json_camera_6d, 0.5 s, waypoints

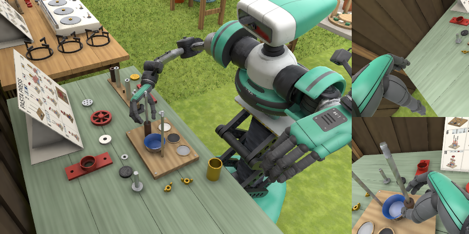R -113 5 1062, 34 94 -5, -87 29 -40, 38, tips 15 21 124, 24 73 125, 7 74 125, -10 40 65, -21 39 59. L 226 85 525, -3 74 67, 97 -13 19, 96, tips 15 12 123, 21 -106 124, 4 -106 125, -13 -107 122, -28 -104 102. Base. Camera 1592, 3 -74 -67
{"right": {"position": [-0.113, 0.005, 1.062], "rotation": [0.364, -0.174, -0.915, -0.869, 0.290, -0.401], "gripper": 0.038, "thumb": [0.015, 0.021, 0.124], "index": [0.024, 0.073, 0.125], "middle": [0.007, 0.074, 0.125], "ring": [-0.010, 0.040, 0.065], "little": [-0.021, 0.039, 0.059]}, "left": {"position": [0.226, 0.085, 0.525], "rotation": [-0.232, -0.657, 0.717, 0.972, -0.133, 0.193], "gripper": 0.096, "thumb": [0.015, 0.012, 0.123], "index": [0.021, -0.106, 0.124], "middle": [0.004, -0.106, 0.125], "ring": [-0.013, -0.107, 0.122], "little": [-0.028, -0.104, 0.102]}, "base": [0.000, 0.000, 0.000]}

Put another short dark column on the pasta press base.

{"right": {"position": [-0.188, -0.151, 1.123], "rotation": [0.246, -0.210, -0.946, -0.932, 0.216, -0.290], "gripper": 0.041, "thumb": [0.015, 0.018, 0.124], "index": [0.024, 0.075, 0.125], "middle": [0.007, 0.076, 0.125], "ring": [-0.010, 0.040, 0.066], "little": [-0.021, 0.039, 0.059]}, "left": {"position": [0.226, 0.084, 0.525], "rotation": [-0.232, -0.657, 0.717, 0.972, -0.133, 0.193], "gripper": 0.096, "thumb": [0.015, 0.012, 0.123], "index": [0.021, -0.106, 0.124], "middle": [0.004, -0.106, 0.125], "ring": [-0.013, -0.107, 0.122], "little": [-0.028, -0.104, 0.102]}, "base": [0.000, 0.000, 0.000]}
